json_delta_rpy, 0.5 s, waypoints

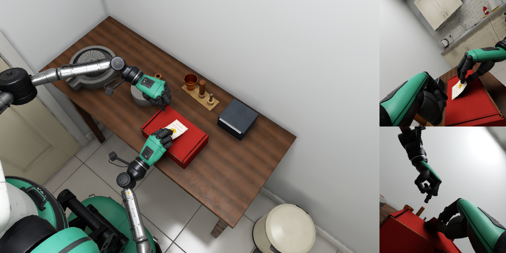R 518 -81 928, 87 -3 -50, 50 0 87, 0, tips 15 41 124, 23 54 126, 6 53 126, -10 42 60, -21 40 55. L 578 -13 961, 7 -42 -91, -16 89 -42, 0, tips 21 -44 81, 17 -47 124, 6 -43 74, -10 -40 66, -23 -38 59. Base. Camera 227 -416 1882, 34 27 -90, 62 -78 0

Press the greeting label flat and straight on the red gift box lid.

{"right": {"position": {"x": 1.5, "y": -1.4, "z": -0.4}, "rotation": {"roll": -0.1, "pitch": 0.0, "yaw": 2.6}, "thumb": {"thumb_x": 0.8, "thumb_y": 4.3, "thumb_z": -1.1}, "index": {"index_x": -0.4, "index_y": -2.0, "index_z": -0.7}, "middle": {"middle_x": -0.2, "middle_y": -2.1, "middle_z": -1.1}, "ring": {"ring_x": 0.0, "ring_y": 0.0, "ring_z": -0.1}, "little": {"little_x": 0.4, "little_y": 0.0, "little_z": 0.2}}, "left": {"position": {"x": 10.7, "y": -61.0, "z": -44.8}, "rotation": {"roll": 0.2, "pitch": 0.0, "yaw": 0.0}, "thumb": {"thumb_x": -0.1, "thumb_y": -0.3, "thumb_z": 0.0}, "index": {"index_x": -0.7, "index_y": -0.8, "index_z": 0.5}, "middle": {"middle_x": -0.4, "middle_y": 0.3, "middle_z": -0.1}, "ring": {"ring_x": 0.0, "ring_y": 0.0, "ring_z": -0.1}, "little": {"little_x": 0.0, "little_y": 0.0, "little_z": -0.1}}}
